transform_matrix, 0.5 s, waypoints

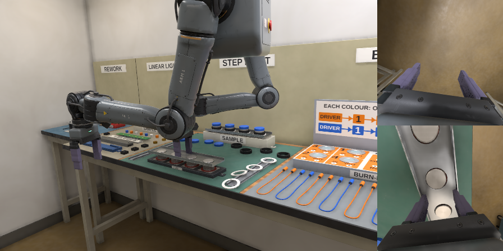R 282 -147 61, 0 0 -100, 34 94 0, 62. L 500 199 132, 0 0 -100, 0 100 0, 94. Base. Camera -195 994 450, 36 -91 -21, -93 -35 -6
right matrix: -0.941 0.338 -0.001 0.282 0.338 0.941 -0.003 -0.147 0.000 -0.003 -1.000 0.061; gripper: 0.062
left matrix: -1.000 0.000 0.000 0.500 0.000 1.000 0.000 0.199 0.000 0.000 -1.000 0.132; gripper: 0.094
base: 0.000 0.000 0.000

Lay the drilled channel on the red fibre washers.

right matrix: -0.938 0.347 -0.001 0.282 0.347 0.938 -0.003 -0.147 0.000 -0.003 -1.000 0.035; gripper: 0.064
left matrix: -1.000 0.000 -0.001 0.500 0.000 1.000 0.001 0.200 0.001 0.001 -1.000 0.132
